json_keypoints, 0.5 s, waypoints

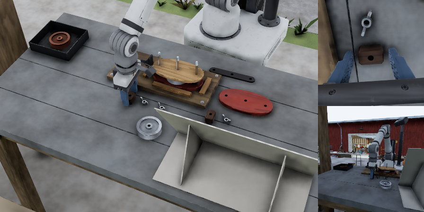R 593 -65 846, 0 -1 -100, 99 17 0, 56. Base. Camera 1413 615 1932, -56 -39 -73, -53 84 -4
{"arm": {"points": [592.8, -64.7, 965.6, 555.2, -71.8, 845.6, 630.5, -59.0, 845.6]}, "base": [0.0, 0.0, 0.000]}

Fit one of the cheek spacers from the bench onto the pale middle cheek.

{"arm": {"points": [592.9, -64.7, 955.8, 569.8, -69.5, 835.7, 616.5, -61.6, 835.8]}, "base": [-0.2, 0.0, 0.000]}
